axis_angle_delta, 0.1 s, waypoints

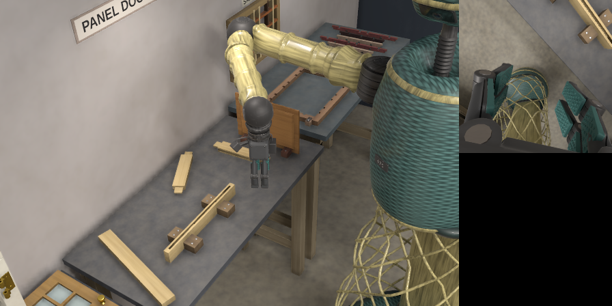R 483 -207 326, 0 0 -100, -45 -89 0, 74. Base. Camera 965 976 1397, -25 -75 -61, -93 36 -7

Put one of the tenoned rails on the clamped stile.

position: 0.1 -5.2 -1.8; rotation: 0.02 0.01 -1.00 2.3
base: 0.0 0.0 0.0
